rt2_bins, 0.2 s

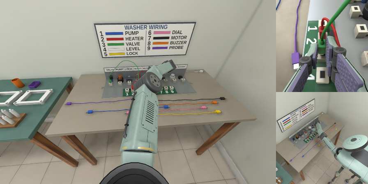R 860 -83 69, -2 82 -58, 100 0 -4, 13. Base. Head -5 42. Camera 238 -7 554, 74 -6 -67, -9 -100 0

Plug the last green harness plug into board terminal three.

0 128 127 123 128 128 128 255 128 128 128 128 128
